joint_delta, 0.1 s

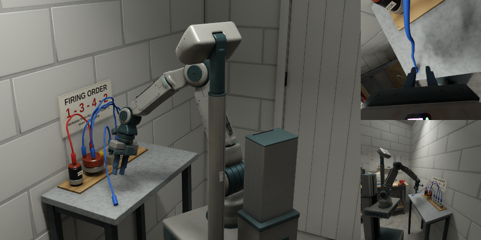R joints -6 16 27 116 17 45 8, 407 282 102, -10 33 -94, 20 -92 -34, 25. Torso joints 453. Base. Camera -1043 820 850, 82 -47 -33, -50 -87 -2

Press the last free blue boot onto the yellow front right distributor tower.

R474512505497517543564500 B500500500
